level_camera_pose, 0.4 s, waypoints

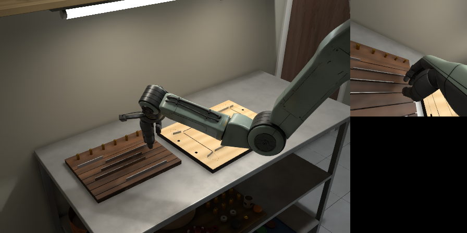R -95 721 1063, 4 100 1, -14 0 99, 16, tips 19 38 149, 31 73 150, 8 74 150, -13 48 80. Camera 798, 0 50 86, 100 1 0
R476680516504600501486500599016t500500500i500500500m500500500r500500500

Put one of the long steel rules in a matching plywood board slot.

R454682505500600500441500580015t500500501
